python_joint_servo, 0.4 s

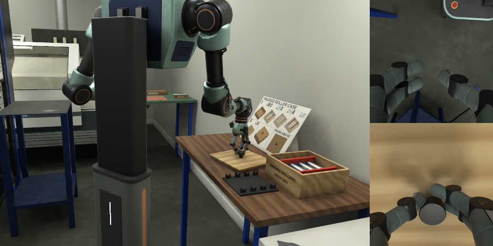R joints 17 -5 69 -5 -86 28, 505 -195 50, 0 0 -100, 90 -45 0, 13, tips 0 -15 146, 12 7 146, -12 23 147. L joints -21 21 123 20 -100 12, 303 300 136, 0 0 -100, -100 0 0, 18, tips 0 18 145, 12 -17 147, -12 -17 147. Torso joints 935. Base. Camera -787 -681 525, 82 52 -24, 54 -84 3
right.servo_j([0.293, -0.090, 1.202, -0.086, -1.495, 0.494])
right.gripper.move(0.013)
right.move_thumb(0.000, -0.015, 0.146)
right.move_index(0.012, 0.007, 0.146)
right.move_middle(-0.012, 0.023, 0.147)
left.servo_j([-0.372, 0.368, 2.149, 0.347, -1.739, 0.203])
left.gripper.move(0.018)
left.move_thumb(0.000, 0.018, 0.145)
left.move_index(0.012, -0.017, 0.147)
left.move_middle(-0.012, -0.017, 0.147)
torso.move(0.935)
base.move(0.000, 0.000, 0.000)

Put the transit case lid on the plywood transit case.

right.gripper.move(0.000)
right.move_thumb(0.000, 0.001, 0.138)
right.move_index(0.012, -0.004, 0.141)
right.move_middle(-0.012, 0.008, 0.142)
left.servo_j([-0.373, 0.369, 2.151, 0.348, -1.738, 0.204])
left.move_thumb(0.000, 0.017, 0.145)
